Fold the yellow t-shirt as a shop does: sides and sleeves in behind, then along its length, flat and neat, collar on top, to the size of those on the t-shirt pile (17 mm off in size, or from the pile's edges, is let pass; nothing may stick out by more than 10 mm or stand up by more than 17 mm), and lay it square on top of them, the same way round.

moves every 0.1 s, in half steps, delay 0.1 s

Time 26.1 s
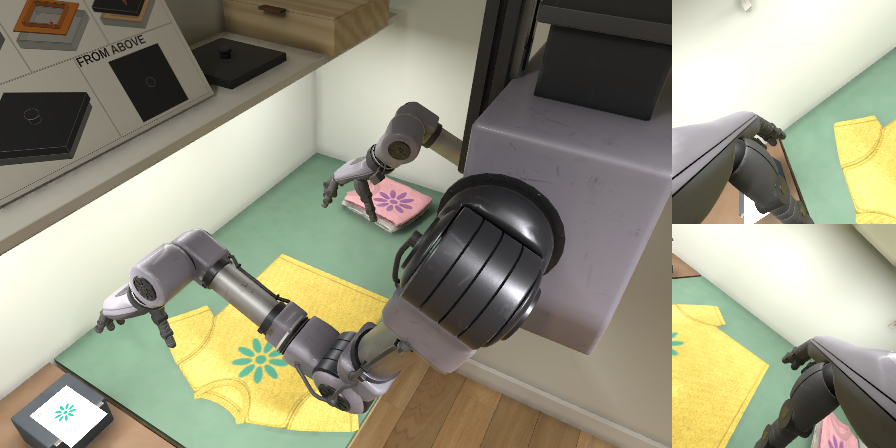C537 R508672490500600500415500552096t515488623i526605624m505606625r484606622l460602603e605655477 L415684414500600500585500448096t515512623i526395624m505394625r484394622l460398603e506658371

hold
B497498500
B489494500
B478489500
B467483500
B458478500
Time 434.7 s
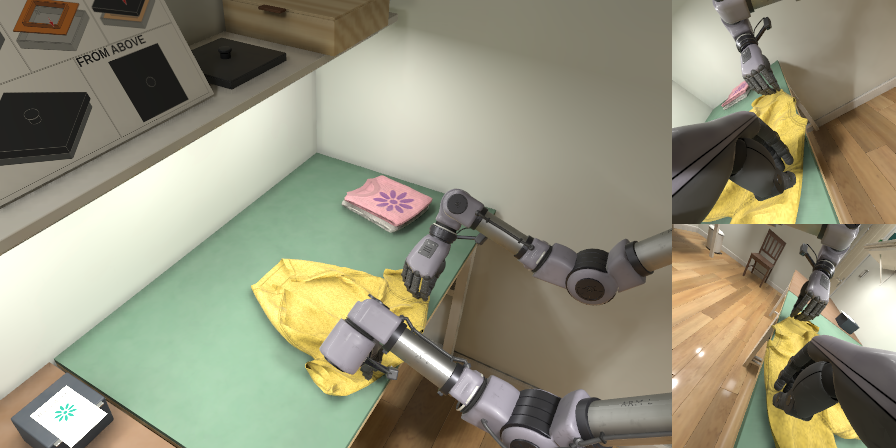C537 R554725477497600497434496425003t515538624i521556625m505556625r488557621l470557609e632686451 L519724423501600504464504407009t514465624i522441625m505442625r488442622l469441610e578685366

R479502494503500497500t500498500i500501500m500501500r500501500l500501500 L489502517498500501500t500501500i500499500m500498500r500498500l500498500
R481502494t500495500i500505500m500505500r500505500l499505500 L491504516498500501500t500504500i500496500m500495500r500495500l499495500
R486504498t500493500i501507500m500507500r499507500l499507500 L493504510t500507500i501493500m500493500r499493500l499493500
R494508500t500490500i501510500m500510500r499509500l498508500 L498508506t500510500i501490500m500490500r499491500l498490500
R498510499t500489500i501511500m500511500r499510500l498509500 L499510502t500509500i501492500m500492500r499492500
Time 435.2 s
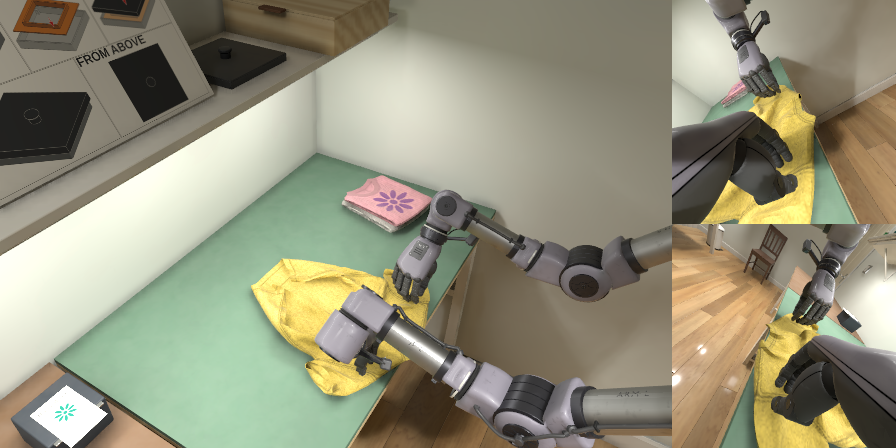C537 R549725476499600499434499425018t515531624i522563625m505564625r488564621l468565609e627682450 L516725427501600501463502407023t515472624i522434625m505434625r487433622l468433610e575681370

R498512499r499508500l498507500 L498512499
R498514499 L498514499i500498500
R500512500 L500512500l500499500
R500512500 L499510502
R500508500 L500508500
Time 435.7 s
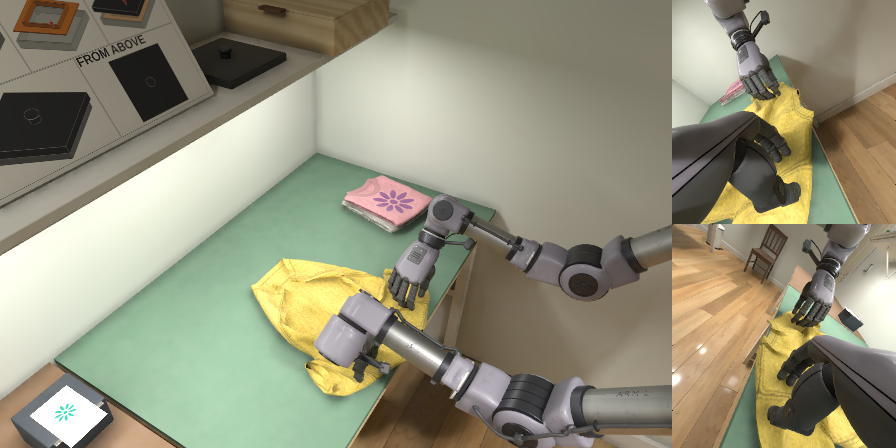C537 R548728476499600499434499425036t515522624i523572625m505573625r487573621l466573609e627682450 L516728427500600501463502407037t515479624i523427625m505427625r487427622l466427610e575681370

R499504502 L500504500
Rt500499500
R502504501
Rt500501500i500499500m500499500r500499500l500499500 L500504500t500499500i500502500m500501500r500502500l500501500
Rt500503500r500496500l501497500 Lt500497500r500504500l501504500
Rt500508499i500496500m500498500r501494500l501495500 Lt500491499i500505499m500502500r501506500l501506500
Rt501514497i499493499m500497499 Lt501485497i499508498m500503499
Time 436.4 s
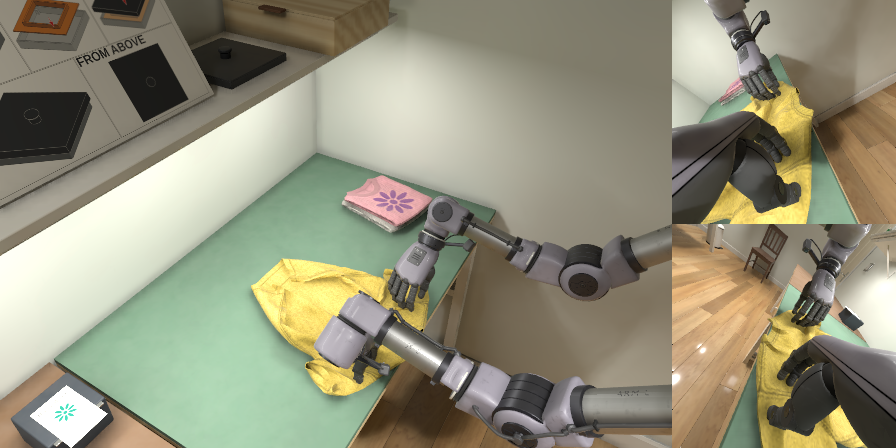C537 R548729476499600499433499425036t515522624i523572625m505573625r487572621l467572609e627682450 L516729427500600502463502407036t515479624i523428625m505428625r487428622l467428610e575681370

Rt501518496i499491498m500496499 Lt501482496i499510498m500505499r500504500l501503500
Rt501517496i499491498m500494499r500497500l501497500 Lt501484496i499509498m500506499r500503500l501503500
Rt500508498r500497500l501497500 Lt501492498r500503500
Rt500504499i500496499m500496499r500496500l501496500 Lt500496499i500504499m500504499r500504500l501504500
Rt500500501i500498500m500497500r500496500l501496500 Lt500500501i500502500m500503500r500504500l501504500
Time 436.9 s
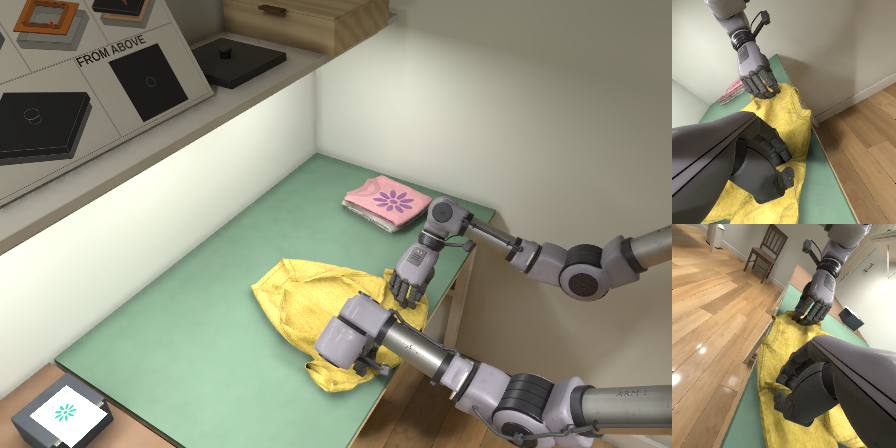C537 R549730476499600499434498425008t516541620i522562623m505566624r488565621l468566609e627683450 L516729427500600502463502407007t516459620i522440623m505434624r488435622l468434610e575681370

Rt500501500i500498500
R500500500i500498500m500498500r500498500 Lt500500501i500502501m500502501r500503500l501502500
Rt501506498i500495499m500496500r500498500l500498500 Lt500495499i500504500m500503500l500502500
Rt500505499r500498500 Lm500504500r500503500l500502500
Rt501511496i499492498m500495499r500498500l500498500 Lt501492497i499506498m500505499r500503500l501503500
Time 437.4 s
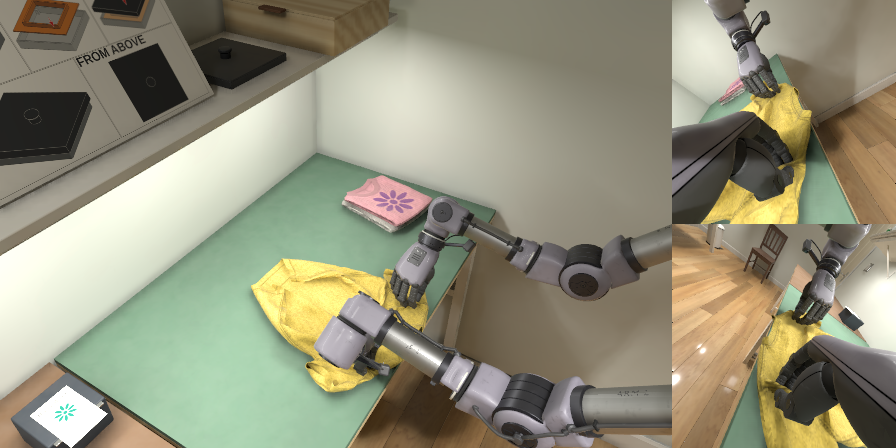C537 R549729476499600499434498425001t516544620i522559623m505562624r488561621l469562609e627682450 L516729427500600502463502407002t516457621i521442624m505438624r488440622l469439610e575681370

Rt501510496i499492498m500495499r500497500l501498500 Lt501494498r500503500l501503500
Rt502513494i499490497m500495498l501497500 Lt501488495i499509497m500505499
Rt502513494i499489497m500495499r500497500 Li499510497r500502500
Rt502515494i499488496m500495499l501498500 Lt502485493i499512496m500505498l500502500
Rt502515493r500498500 Lt502484492i499513495m500506498r500502500
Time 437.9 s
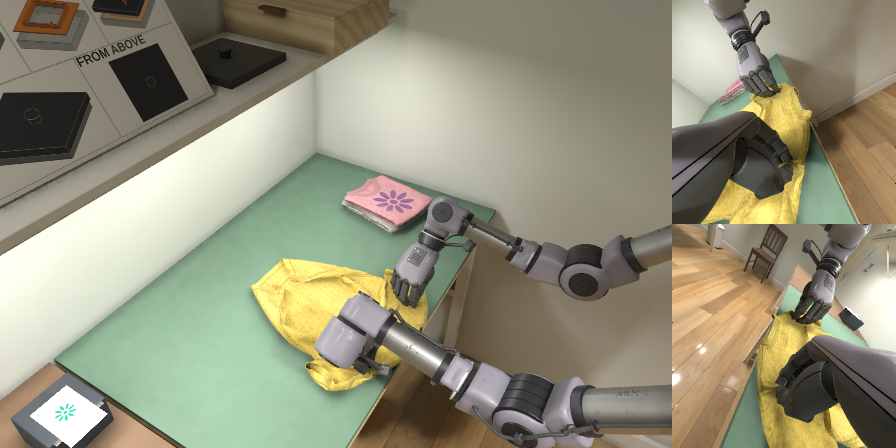C537 R548729476499600499434498425000t516546620i521558624m505558623r488557621l470558609e627682450 L516729427501600502463502407000t516456621i521442624m505442624r488444622l470442610e575681370

Rt502516493i499487495m500495498r500498500l500498500 Lt502483492l500502500
Ri499486495r500498500l501498500
Rr500498500 Li499514495m500506498r500501500
Rt503516492m500494498l500498500 Lt502482492r500501500l500501500
Ri499485494r500499500
Rr500499500 Li499515495r500502499l500501500
Rt503517492m500494498 Lt502481491m500507497l500501500
Ll500501500
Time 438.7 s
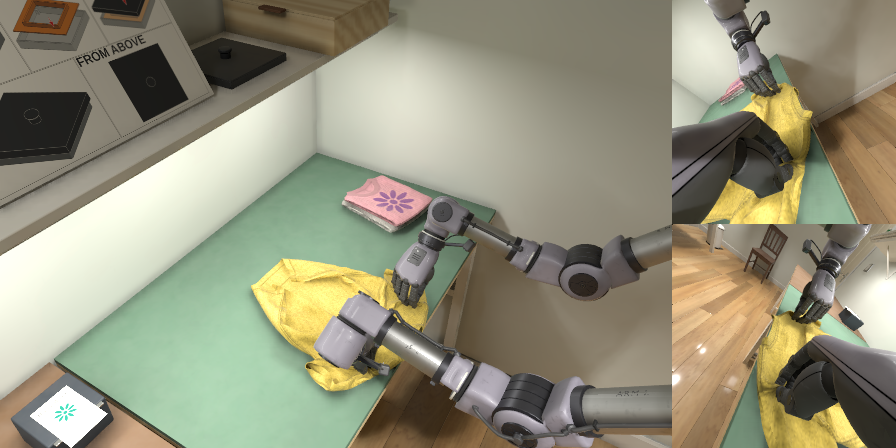C537 R548729476499600499434498425000t516547620i521558625m505557624r489554621l470555609e627682450 L516729427501600502463502407000t516456621i521442625m505443624r489446622l470445610e575681370

Rl500499500 Li499516494r500501500l500502500
Ri499484494m500493497r500499500
Lt503480491
Lm500507497r500501500
Rt503518491
Lt502479490m500508497
Li499517493r500501500
R500500500 L502502499l500501500
R502498501 L502500499
R502494499 L502494499
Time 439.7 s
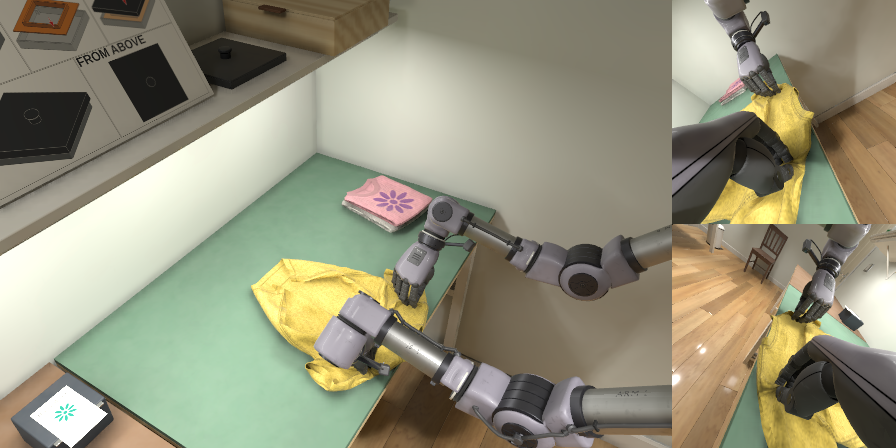C537 R548729476499600499434498425000t516547621i521558625m505557624r489553621l470554609e627682450 L516729427500600502463502407000t516456622i521442625m505443625r489449622l471447610e575681370

R504490499 L502490499
R504488499l500499500 L503490497
R504490499 L503490497
R507496498 L506494495
R509498497 L508498494
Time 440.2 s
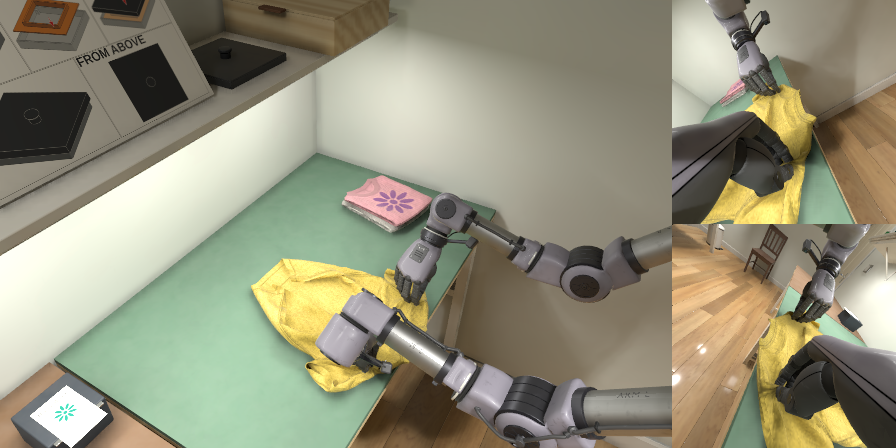C537 R550727476499600499434498425000t516547621i521558625m505557624r489553621l471553609e628683450 L517727426500600502463502407000t516456622i521442625m505444625r489449621l471448610e576682369

R511500497 L512502493
R514502496 L514502494
R516502496 L515502492
R516502494 L515502490
R514504494 L515502490
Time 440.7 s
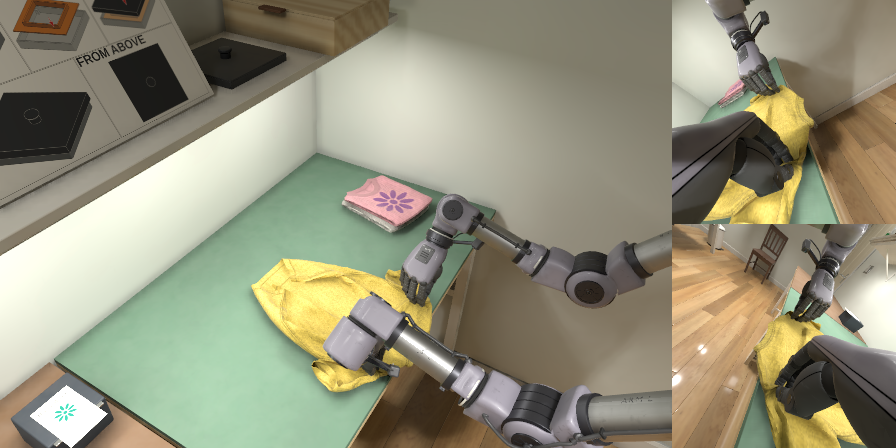C537 R553727475499600499434498425000t516547621i521558625m505557624r489553621l471553609e630686449 L520727424500600502463502407000t516456622i521442625m505443625r489449622l471448610e579685368

R510502495 L513504491
R507502496 L507502496
R504502499 L505502497
hold
hold
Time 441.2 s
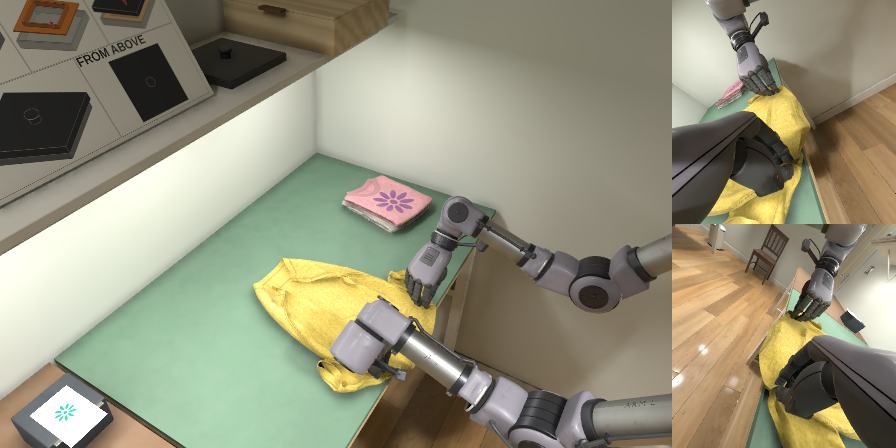C537 R555727474499600499434498425000t516547621i521558625m505557624r489553621l471553609e633688447 L523727423501600502463502407000t516456622i521442625m505443625r489449622l471448610e582687366

hold
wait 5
R501502502t503517491 L499502498
R501504504t501510496i499489496m500496498r500502500l500502500 L497504497t501487495i499512496m500505498r500498500l500498500
R503504505498500501500t500495501i500498499m500501500r499506500l499507500 L497504495502500499500t500502500i500502498m500499499r499492500l499497499
R505502506497500503500t499488504i500501500m500502501r499506500l499505500 L497504495t499508502i500500499m500498500l498491500
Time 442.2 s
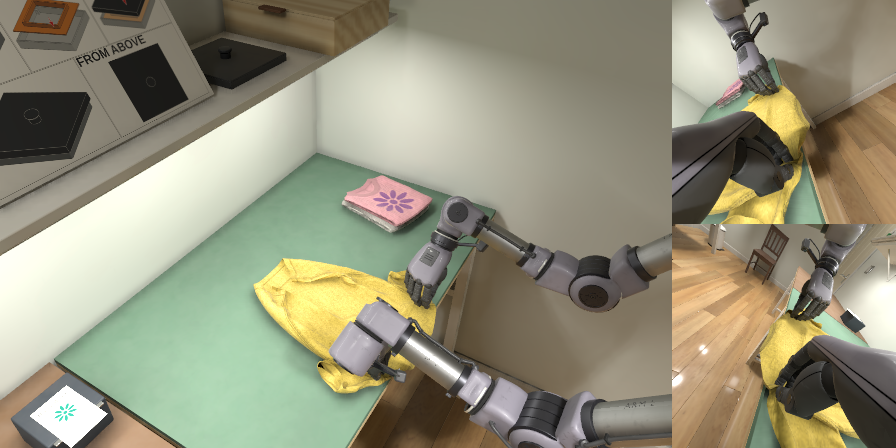C537 R555728475499600499434498425000t516547621i521558625m505557625r489554621l471554609e633688448 L522728422501600502463502407000t516456622i521442626m505443625r489448622l471447610e582687366

R507502506497500503500t499483504i500505500m500506501r499508500l499505500 L498502493504500499500t499513503i500496500m500495500r499492500l499494500
R505502506497500503500t500488503i500503501m500503501r500503500l499503500 L498500493505500497500i500497501m500497501r500497500l499494500
R505500506495500503500t500492501i500504500m500504500r500505500l499506500 L497500491505500497500t500508501i500495501m500495500r500495500l499494500
R507500506495500503500t500499500i500501500m500500499r500501500l499503500 L497500491t500501500i500499500m500499500r500499500l499497500
R507500506t500498500i500503500m500503500r500504500l499505500 L498500493502500499500t500503500i500496500m500497500r500496500l499495500
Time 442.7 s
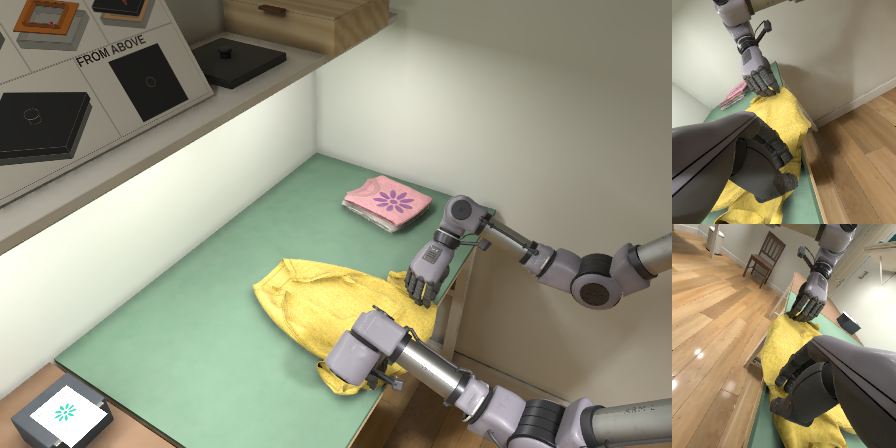C537 R557728476496600495434494425017t515530625i522562625m505562626r488562621l469562609e635688450 L521728420502600506463506407017t515469625i522438626m505438625r488438621l469437609e580688363

R507500506t500500499i500501500m500501500r500501500l500501500 L498500493t500500499i500499500m500499500r500499500l500499500
R505498506499500502500t500497500i500504500m500504500r500504500l499504500 L496498493502500499500t500504500i500496500m500496500r500496500l499496500
R502496507497500503500t500499500i500501500m500501500r500501500l500501500 L495496494504500499500t500501500i500499500m500499500r500499500l500499500
R484490504494504507500t500496500i500504500m500503500r500504500l499504500 L489490509507496498500t500504500i500496500m500496500r500496500l499496500
R465482500491508508500t500498500i500501500m500501500r500501500l500501500 L483482528512492495500t500501500i500499500m500499500r500498500l500499500
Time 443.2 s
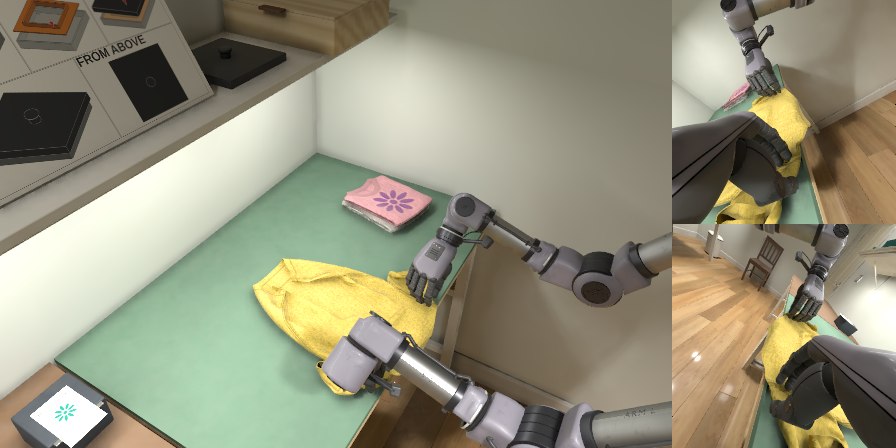C537 R557727478493599492433489426022t515528625i522566625m505566625r488566621l468567609e636689453 L520727420504599509465510407023t515472624i522434626m505434625r488435621l468433609e579688361

R457480498492508506500t500495500i500504500m500504500r500504500l499504500 L482480539509490497500t500504500i500496500m500496500r500495500l499496500
R459484498494508505500t500499500i500501500m500501500r500501500l500501500 L487486536507492498500t500501500i500499500m500499500r500499500l500499500
R465494498497510503500t500496500i500504500m500504500r500504500l499504500 L492494533504492499500t500504500i500496500m500496500r500496500l499496500
R469502499499510504500t500499500i500501500m500501500r500501500l500501500 L493502529504490499500t500501500i500499500m500499500r500499500l500499500
R473508498499510502500t500496500i500504500m500504500r500504500l499504500 L493508523502490501500t500505500i500496500m500496500r500496500l499496500
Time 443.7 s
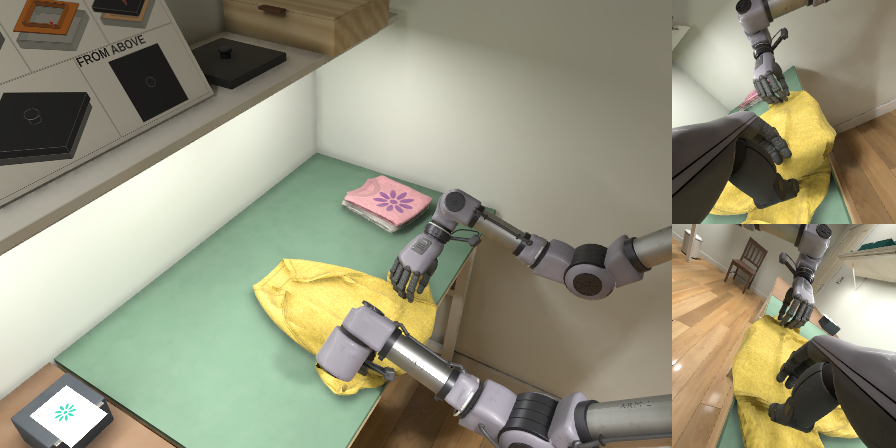C537 R546724477488599488428483433031t515524624i523570625m505570625r487570622l467571609e631685454 L517724429505599516473517405031t515476624i523430626m505430625r487430622l467429609e577685365

R479510500499508502500t500493500i501506500m500506500r499506500l499506500 L493510517502492501500t500507500i501494500m500494500r499494500l499494500
R487506500t500490500i501509500m500510500r499509500l498509500 L495506509500494500500t500510500i501491500m500491500r499491500l498491500
R496502501500502500500t500489500i501511500m500511500r499511500l498510500 L499502504t500511500i501489500m500489500r499489500l498490500
Rt500489500i501511500m500511500r499511500l498511500 Lt500512500i501489500m500489500r499489500l498489500
Rt500490500i501509500m500509500r499510500 Lt500510500i501491500m500490500r499491500
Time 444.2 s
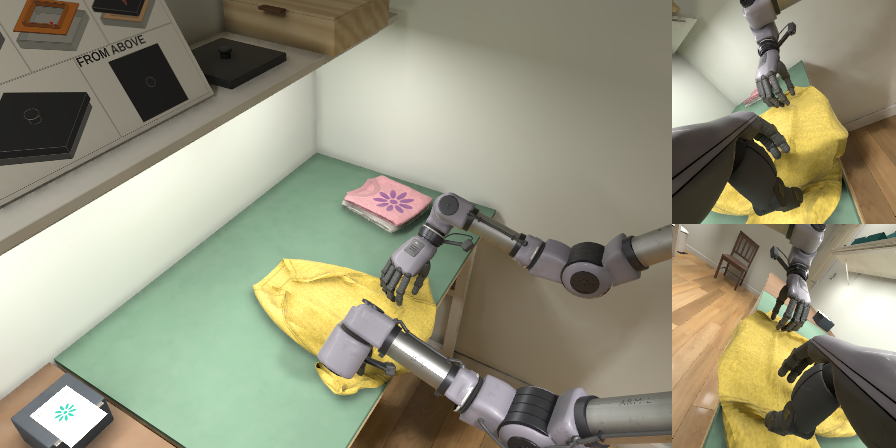C537 R543726477487598488425483436056t515512625i524582626m505582625r486583622l464583610e630684453 L516726432504599516477517404056t515488624i524418626m505418625r486417622l464417610e577684366

Rl499504500 Lm500494500
Ri500503500l500502500 Lr500497500l500498500
hold
hold
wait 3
R498502501t500499500i500501500m500501500r500501500l500501500 L498500499t500501500i500498500m500499500r500499500l500498499
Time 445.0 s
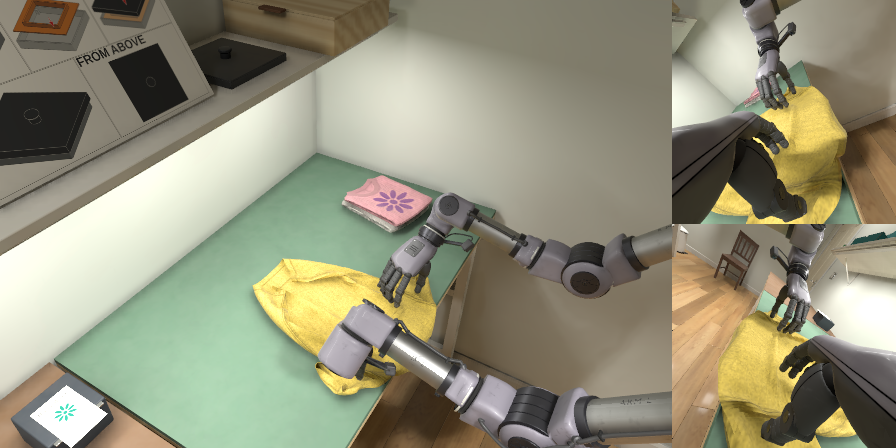C537 R543726477487598489425483436068t515505625i524588626m505588625r485589622l463588609e630684453 L516726432504599516477517404068t515495624i524412626m505412625r485411622l463412610e577684366

R494502505 L496502501
R491502508t500498500i500502500m500502500r500502500l500502499 L491502502m500498500r500499500
R490500512m500502500 L489502501t500501500i500499500r500498500l499496499
R490502514i500502500m500502500r500502500l500502499 L490504499t500502500i500498500m500498500
R490502514t500498500i500502500m500502500r500502500l500502499 L488502498t500503500i500498500m500498500r500498500l499495498
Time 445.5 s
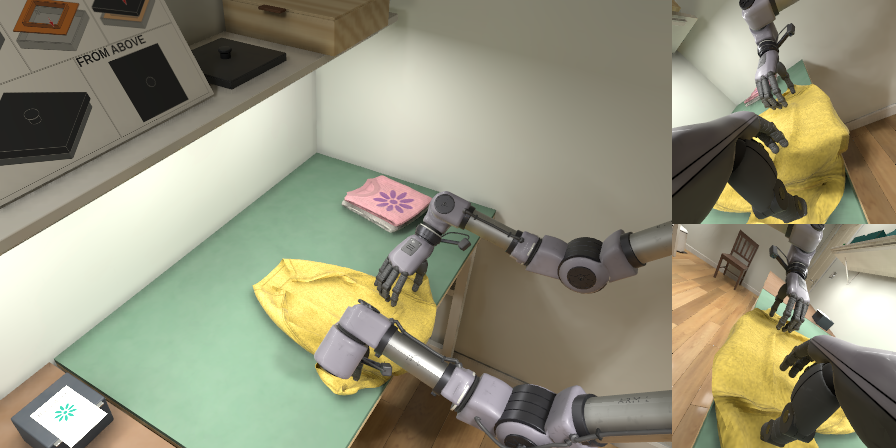C537 R541726479487598489425483436072t515503625i524590626m505590625r485591622l463590609e628682455 L514726432504599516477517404071t514496624i524410626m505410625r485410622l463412610e575683366

R490502514i500502500m500502500l500502500 L487502496
R492502514t501497500i500502500m500503500r500502500l500502500 L487500496t501503500i500498500m500497500r500497500l499497499
R495500515i500502500r500502500l500502500 L487502494i500498500m500498500
R497500516t500497500i500503500m500503500r500503500l500502499 L488500492t500503500i500497500m500497500r500497500l499495498
R499500518 L486500490t500502500
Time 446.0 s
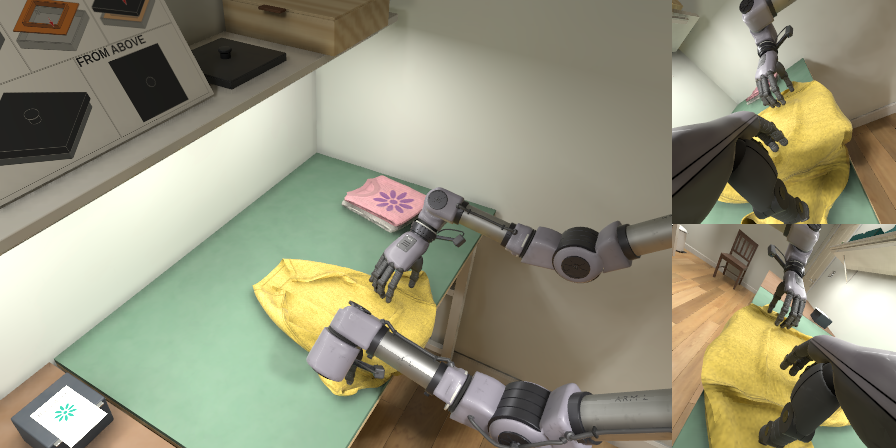C537 R539727483487598488425483436078t515501625i525593626m505593625r485593622l462592608e626678458 L511727430504599516477517404078t515500624i525407626m505407625r485407622l463408608e573681366

R499500518t500497500i500503500m500503500r500503500l499502499 L486500490t500503500i500497500m500497500r500497500l499497499
R501500517 L486500490r500498500
R503500518t500498500i500502500m500503500r500502500l500502499 L487500488t500502500i500497500m500497500r500497500l499496498
R505500518500502500500t500498500i500502500r500502500 L487500488t500502500
R504500520t500498500m500502500r500502500 L487500488500498500500t500502500i500498500m500498500r500498500l499498499
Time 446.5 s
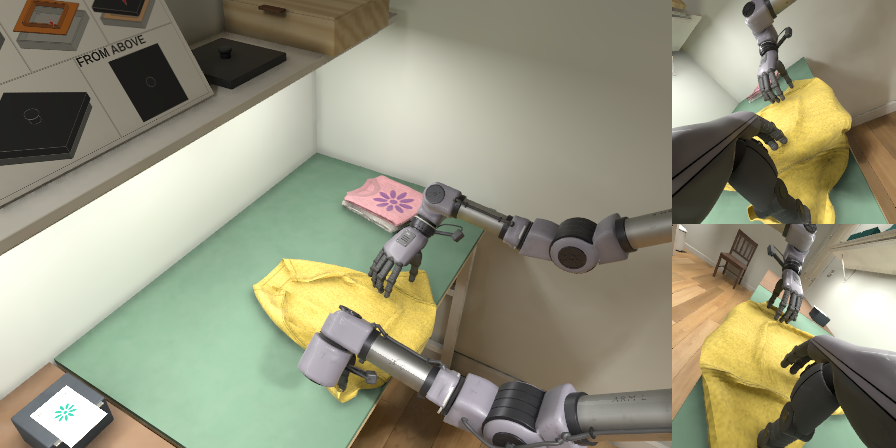C537 R539727488487598488425483436085t515497625i525597626m505597625r485597622l462595606e625675462 L507727427504599516477517404085t515503624i525403626m505403625r485403622l462406607e569679364

R505500518500504500500t500498500i500502500m500502500r500502500 L487500488500496500500t500502500i500498500m500498500r500498500l499496498
R507500519 L487500488500496500500
R507500519500504500500r500501500 L485500487500496500500
R504500520500504500500l500499501 L485500487500496500500
R504498520500504500500 L485498487500496500500
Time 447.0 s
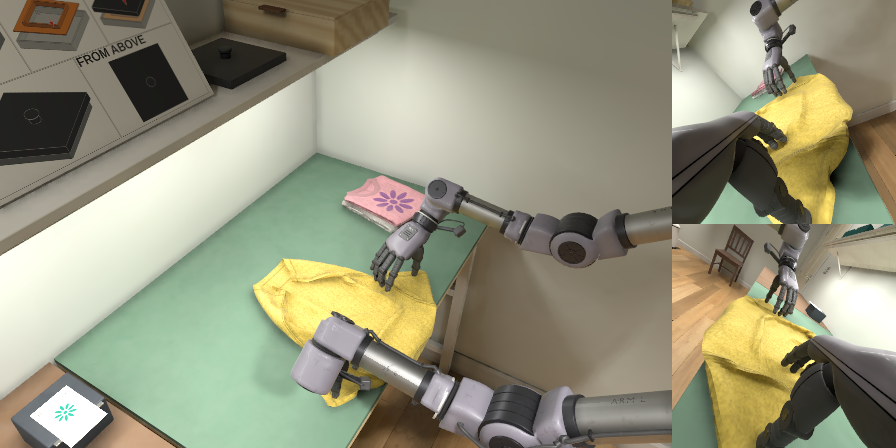C537 R541727493487598489423483439090t515495624i525599626m505599626r485599622l462596606e626674465 L503727424504599517480517403090t515505624i525401626m505401625r485401622l462406607e567678362

R506498521500504500500l500501500 L485500487500496500500
R506500521500506500500 L485500487500494500500
R504502520502506501500 L485500487500494500500
R503502518500504500500 L485500487500496500500
R502500513500504500500 L488500490500496500500
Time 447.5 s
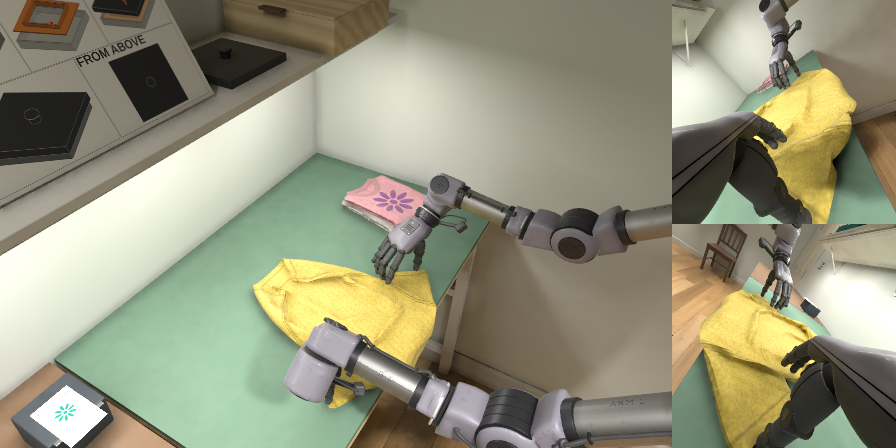C537 R542727498486599490420483442090t515495624i525599626m505599625r485599622l461597606e627673468 L499727421503599517485517403090t515505624i525401626m505401625r485401622l462406607e565677360

R503498511500504500500l500501500 L492500493
R504502507 L495500494500498500500
R501500504500502500500 L497500495
hold
L498500499
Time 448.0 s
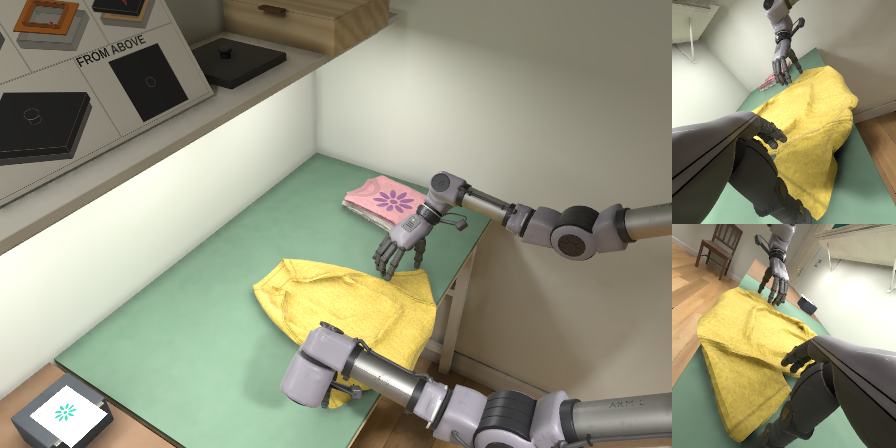C537 R543726501486598490419483444090t515494624i525599626m505599625r485599622l462596606e627672469 L497727419503599517487517402090t515505624i525401626m505401625r485401622l462406607e564677359

hold
hold
hold
hold
R500498500e502510499 L500498500e503512497
Re502522499 Le503522497
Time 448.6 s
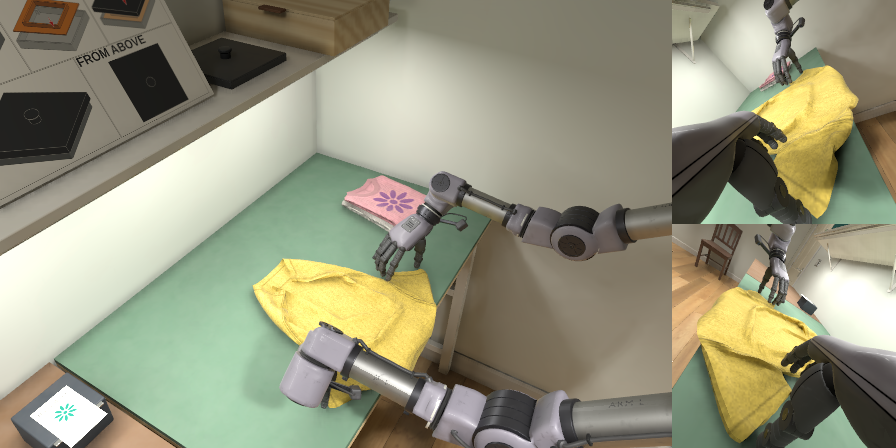C537 R543726501486598490419483444090t515494624i525599626m505599625r485599622l462596606e627672469 L497727419503599517487517402090t515505624i525401626m505401625r485401622l462406607e564676359

Re504532499 Le503530497
Re504534499 Le502532499
Re502538501 Le501536496
R500500500e502536501 L500500500e501536498
Re502530501 Le501530498
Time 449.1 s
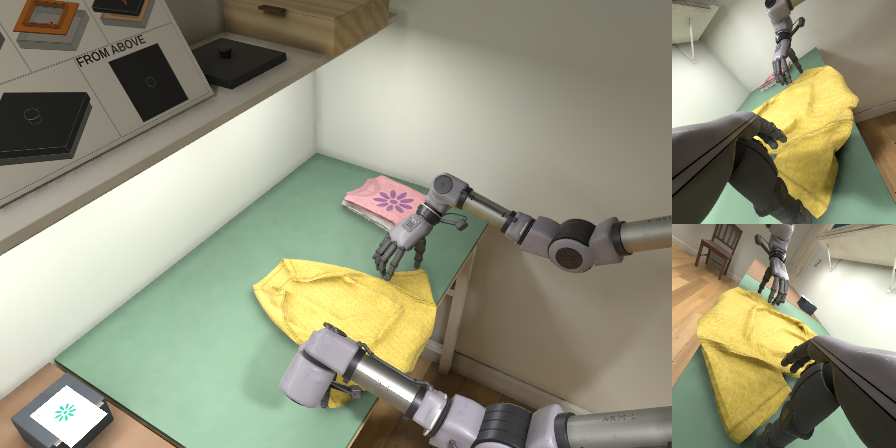C537 R543726501486598490419483444090t515494624i525599626m505599625r485599622l462596606e628681469 L497726419502599517487517402090t515505624i525401626m505401625r485401622l462406607e564684358

Re500522500 Le500522500
R499500502 L500500500
hold
hold
hold
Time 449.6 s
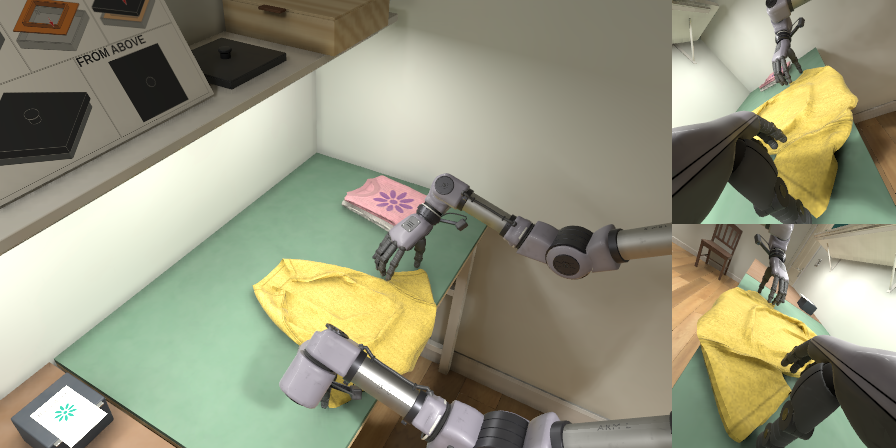C537 R543726501486598490419483444090t515494624i525599626m505599625r485599622l462596606e628685469 L497726419503599517487517402090t515505624i525401626m505401625r485401622l462406607e564689358

R502500499500498500500 Ll499497499
Rt500503501i500499500r500498500l500499500 L500500500500502500500t500497501r500502500l500499500
R504498499500494500500t500509502i500496501m500498500 L501498498500504500500t500491502i500503501m500502500r500505500l500501501
R504498499500492500500t500502500i500498500m500497500r500497500l500499501 L501496496500508500500t500497500i500502500m500503500r500502500l500502501
R506496500500490500500t500501499i500496500m500495500r500496500l500501500 L502494494500510500500t500498499i500503500m500505500r500503500l500502501
R508494500500486500500m500495500r500495500l500499500 L502494494499512502500i500503499m500505500r500504500l500502501
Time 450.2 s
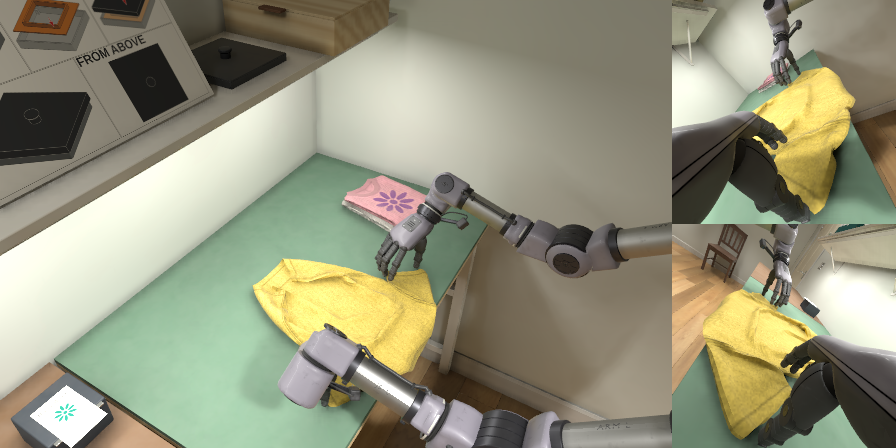C537 R544726501486599490421483441082t515500626i525597626m505598625r485597622l462592608e628685470 L497726418503599517484517403082t515500626i525403626m505402625r485404622l462406607e563688358

R510494501500484500500t500501499i500497499m500495500r500495500l501497501 L502496492499514502500t500498499m500505500l501504501
R511496499502484499500t500503500i500497500m500495500r500495500l501496502 L502496492500516500500t500496500i500504500m500505500r500505500l501504502
R509498498502484499500t500505500i500496500m500495500r500495500l501497501 L500496494498516499500t500495500i500504500m500505500r500505500
R507498498501484498500t500506500i500495500m500495500r500495500l501497500 L500498494498516501500t500494500i499506500m500505500r500505500l501504501
R509500498501484498500t500508500i499494500m500495500r500495500l501495500 L501500496498518501500t500495500i499508500m500505500r500505500l501506501
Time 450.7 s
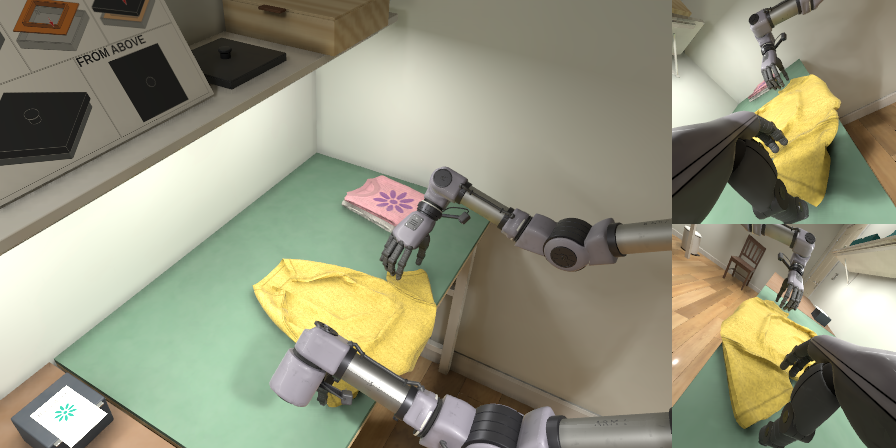C537 R546725500488599489430484430075t515501625i525592626m505590625r485590622l463588609e626682472 L498725416505599516471516406074t515497624i525408626m505410625r485410622l463410609e560684359

R509500498502482499500t500505500m500495500r500495500 L502502494498518501500t500494500i500505500m500505500r500505500l501506500
R509502498503482497500t500506500i500495500m500495500r500495500l501496500 L500502494496518501500t500495500i500504500m500505500r500505500l501504500
R507502498503482497500t500505500i499494500m500495500r500495500l501496500 L500502494496518501500t500494500i500505500m500505500r500505500l501504500
R506502500503484497500t500508500i499492500m500495500r500495500l501496500 L501502498495516503500i499508500m500505500r500505500l501505500
R506502500506486495500t500505500i500495500m500495500r500495500l501496500 L501504496495514503500t500496500i499505500m500505500r500505500
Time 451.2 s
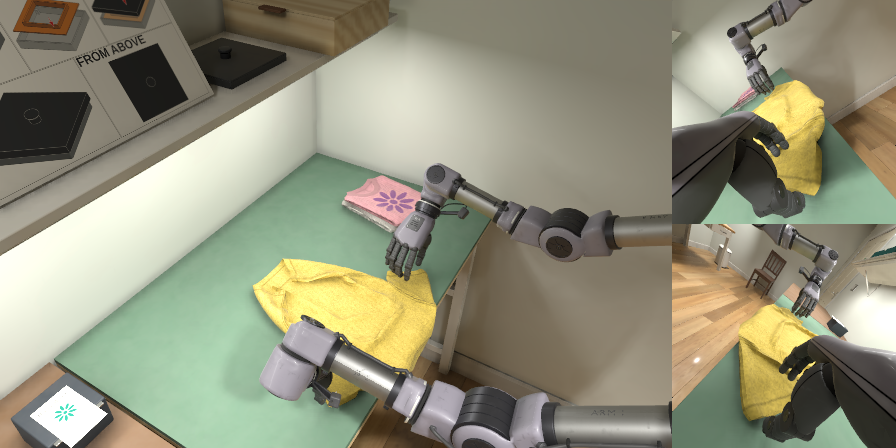C537 R549725500492599489442487420058t515510624i524583626m505583626r486582622l465581610e623676474 L498725415506599512455513412058t515489624i524416626m505417625r486418622l465418609e556678362

R507506498506488495500t500504500i500495500m500495500r500495500l501496500 L503504497495512503500t500496500i500505500m500505500r500505500l501504500
R503506497505490497500t500504500i500495500m500495500r500495500l501496500 L501502498495510503500t500496500i500505500m500505500r500505500l501504500
R502506499505492497500t500504500m500495500 L500506500495506503500t500496500m500505500r500504500
R502508499506494495500t500504500i500496500r500497500l500498500 L502510501494506505500t500496500i500504500r500503500
R501512498506496495500t500503499 L502512501493504504500t500499500i500501500m500501500l500501500
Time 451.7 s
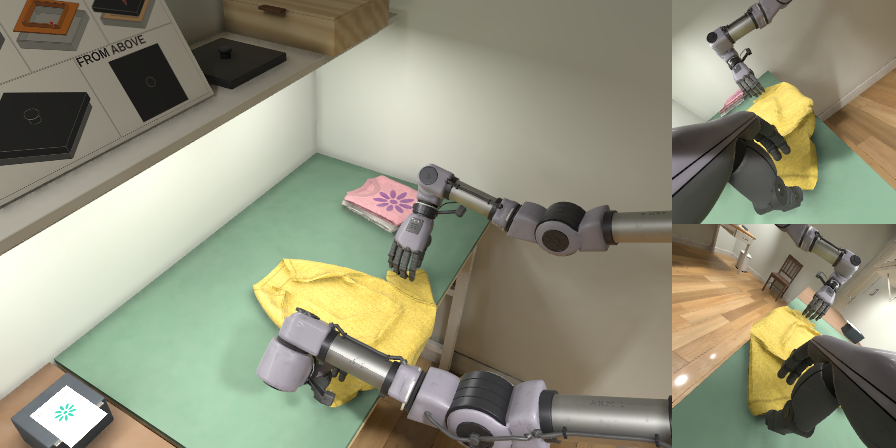C537 R550726500496600493451492413042t515517625i523575626m505575626r487575622l466575610e620672473 L498726414504600507446508416043t515483624i523425626m505425625r487425622l466425609e555673365

R501512498507498498500t500509498i500494499m500497499r500496500l501496500 L502512501495502503500t500495499i500504499m500502499
R500510500t500499500i500499500m500499500r500499500l500499500 L499510502495502503500t500499500i500501500m500501500
R500510500503500497500t500499501i500501500m500501500 L500510500t500499500i500501500
R499506502503500497500t500497501m500501500r500502500 L500504500498500501500i500499500m500499500
Rm500501500r500501500l500501500 L500504500i500498500
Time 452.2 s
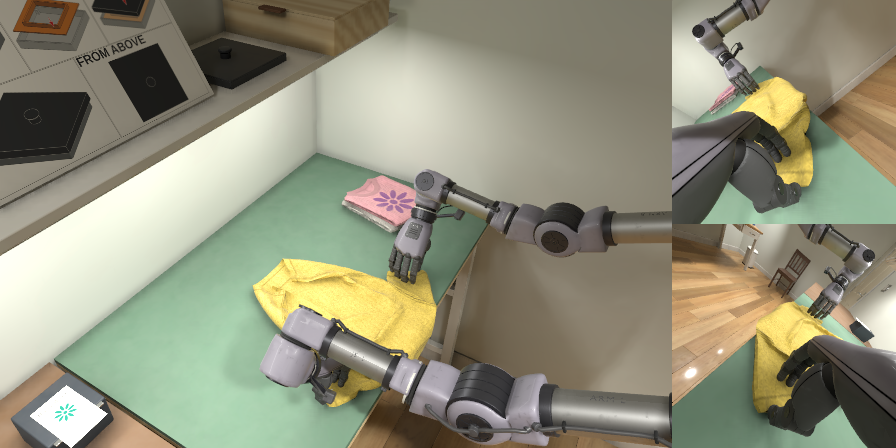C537 R550729500499600498452497412035t515521624i523571625m505572625r487572622l467573610e619671472 L498729414501600502444503417037t515480624i523429625m505428625r487427622l466426609e555672368

Ri500502500 L502504499499500502500t500499500m500499500
R501504498
hold
L500504500m500499501
Rt500501500i500501500r500497500l501498500 Lr500503500l501503500
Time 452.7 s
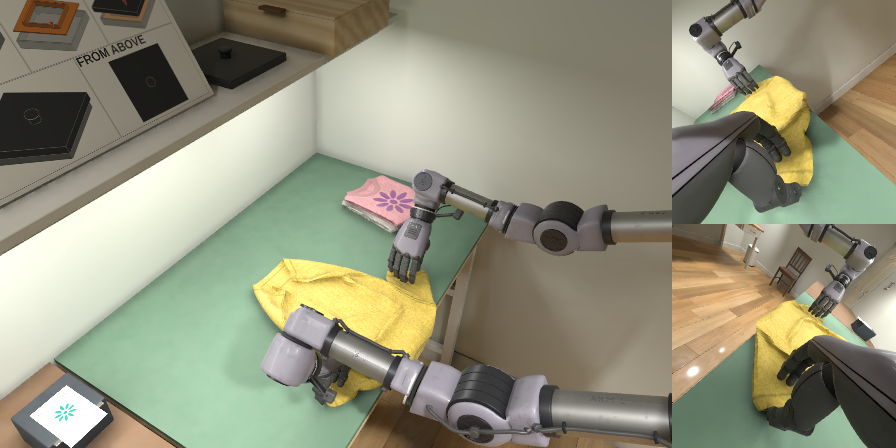C537 R550729500499600499452498412037t515521624i523572625m505573625r487573622l466573610e618671472 L498729414500600502444502417037t515479624i523428625m505428625r487427622l466426609e555673368

Rt500507499i500498500m500499500r501494500l501495500 Lt500493499i500502500m500501500r501506500l501506500
Rt501513498i500495500m500497500 Lt500487497i500506499m500503499
Rt501516497i499493499m500496499 Lt501483496i499509498m500504499
Rt502518495i499490498m500494499r500498500l501497500 Lt501481495i499511498m500506499r500502500l500502500
Rt501512497i499490498m500494499r500497500l501496500 Lt501488497m500505499r500502500l500502500
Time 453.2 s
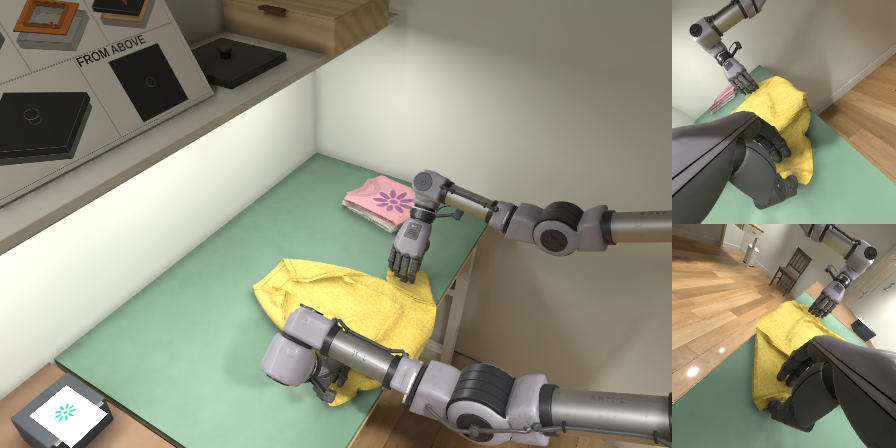C537 R550729500499600498452498412020t516534622i522568625m505570624r487567622l467569610e618671472 L498729414501600502444502417019t516466621i522434624m505430624r487432622l467432609e555673368

Rt500506499r500496500 Lt501492498i499506499m500505499r500504500l501504500
Rt499500501m500497500r500496500l501496500 Lt500498500i500504500m500505500r500505500l501505500
Ri500498500m500497500r500496500l501497500 Lt500500501
Rt500498501l501497500 Lr500504500l501503500
Rt500501500i500498500m500497500r500497500l501497500 Li500503500m500503500r500503500l501503500
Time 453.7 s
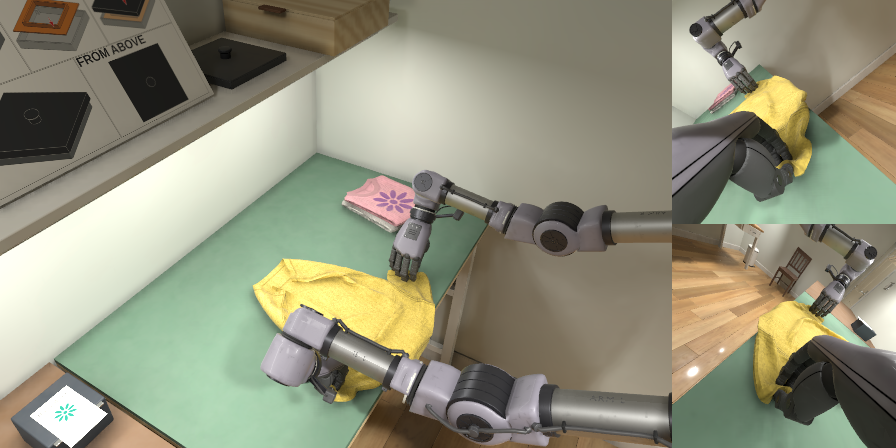C537 R550730500499600498452498412006t516541621i522561623m505565624r488563622l469563610e618671472 L498730414500600502444502417003t516456619i522440624m505436624r488437622l469437609e555673368

Rt500503500i500497500m500497500 Lm500503500r500503500
Rt500506498i500495499m500496499r500498500 Lt500497500i500504499m500504500l500502500
Rt501509497i499493498m500495499r500498500l500498500 Lt501494498i500506498m500504499r500502500l500502500
Rt501511495i499491497m500494498r500498500 Lt501491497i499508498m500505499r500502500l500502500
Rt502514494i499489497m500494499r500498500l500498500 Lt501487495i499510497m500506498r500502500l500502500
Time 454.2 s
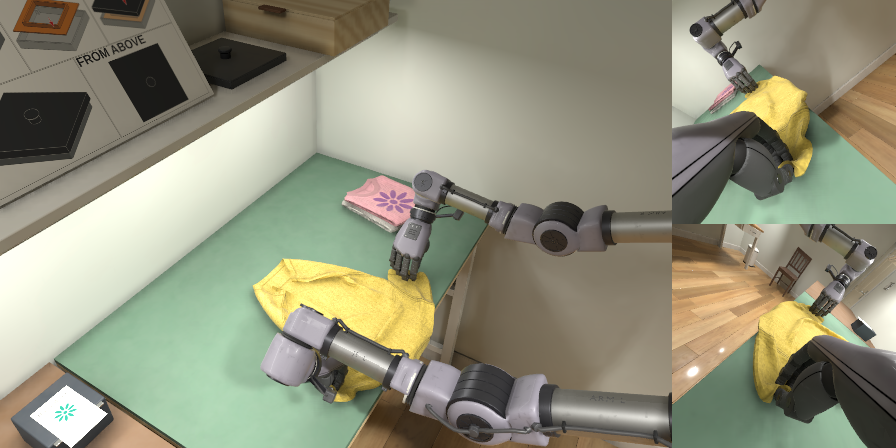C537 R550730500499600498452498412001t516544621i522559624m505561624r488559622l469560610e618671472 L498729414500600502444502417001t516456620i522441624m505439624r488441622l469440609e555673368

Rt502515493i499488496r500498500l500498500 Lt502486494i499511496m500506498r500502500l500502500
Rt502516493m500495499 Lt502484493i499513495m500506498r500502500l500502500
Rt502516492i499487495m500494498r500498500l500498500 Li499514495r500502500l500502500
Rt503517492i499486495r500498500l500498500 Lt502484492m500506498r500502500
Lt502483492r500502500l500502500
Li499515495m500506498
Rt503517492i499485495m500494498r500499500l500499500
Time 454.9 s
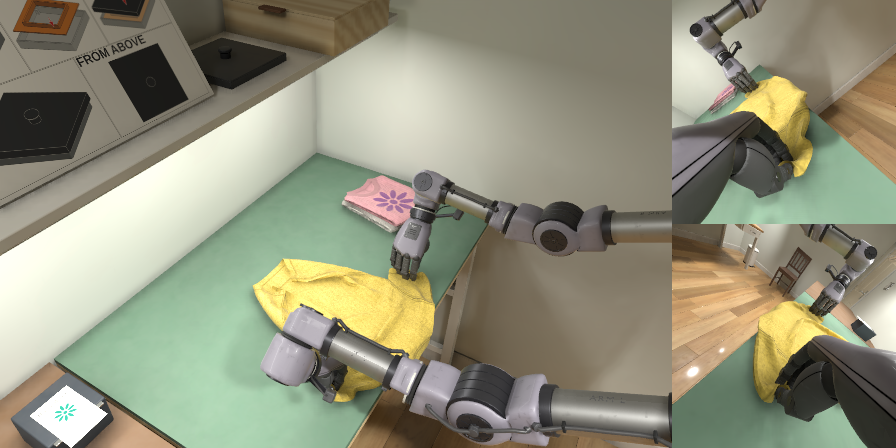C537 R550729500499600498452498412000t515546621i522559625m505557624r489555622l470556610e618671472 L498729414501600502444502417000t515454621i521442625m505443624r489445622l470444610e555673368

Lt503482491m500507497r500501500l500501500
Rr500499500l500499500 Li499516494r500502500l500502500
Rt503519491i499484494m500494498r500498500l500498500
hold
Rm500493498 Lt503481491
R502502501m500493497 L501502498m500507498
R502500501i499483494r500499500 L501500496
R504496501m500493497l500499500 L499496496500498500500m500508497
